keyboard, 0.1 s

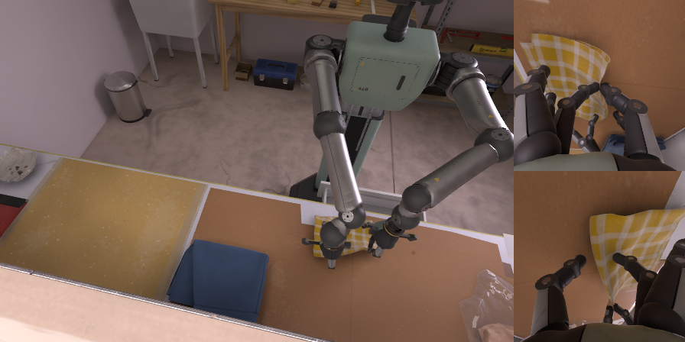R 267 1073 458, 18 97 17, 8 -19 98, 40, tips 0 -30 145, 23 102 129, 0 28 147, -23 102 129. L 403 1039 464, -13 99 4, -17 1 -99, 0, tips 0 9 146, 23 -77 145, 0 -6 148, -23 -78 145. Base. Camera 1979, 0 79 61, 100 -1 0

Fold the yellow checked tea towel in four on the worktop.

R> f7 w3
